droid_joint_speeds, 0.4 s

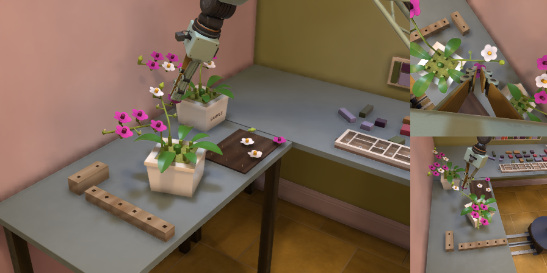R joints 9 44 84 23 34 -74, 1024 -82 255, 37 16 -92, 71 -69 16, 11. Torso joints 160. Camera 65 1077 921, 51 -71 -49, -81 -59 1

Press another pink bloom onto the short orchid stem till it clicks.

[0.00, 0.15, -0.21, -0.06, 0.20, 0.11, 1.00, 0.000]
